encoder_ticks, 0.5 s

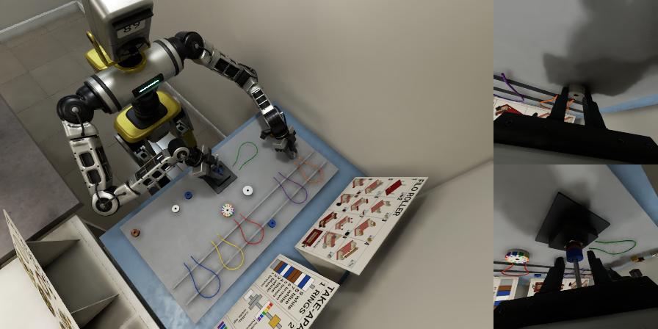R joints 48 25 -67 120 36 -79 35, 410 27 78, 44 43 -79, -71 71 -1, 42. L joints 28 41 -28 97 24 -75 42, 558 331 29, 59 16 -79, -26 97 0, 26. Torso joints 461. Base. Camera 734 -232 984, -26 35 -90, 72 69 6
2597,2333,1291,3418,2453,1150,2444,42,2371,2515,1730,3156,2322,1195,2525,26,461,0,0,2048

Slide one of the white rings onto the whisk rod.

2579,2474,1354,3522,2523,1176,2416,42,2415,2557,1745,3308,2433,1086,2473,0,461,0,0,2048
